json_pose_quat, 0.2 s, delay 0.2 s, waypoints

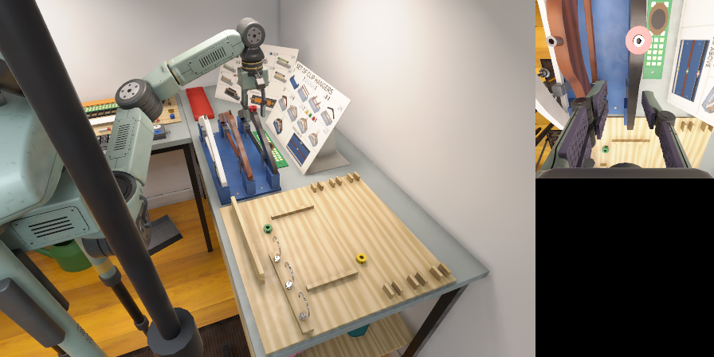R 660 344 223, 0 1 -100, 100 -4 0, 42. Base. Camera 376 -520 681, 27 73 -63, 93 -37 -3
{"arm": {"position": [0.660, 0.344, 0.223], "rotation": [0.003, -0.721, -0.693, -0.001], "gripper": 0.042}, "base": [0.000, 0.000, 0.000]}

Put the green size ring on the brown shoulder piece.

{"arm": {"position": [0.628, 0.219, 0.169], "rotation": [0.001, -0.721, -0.693, 0.002]}}
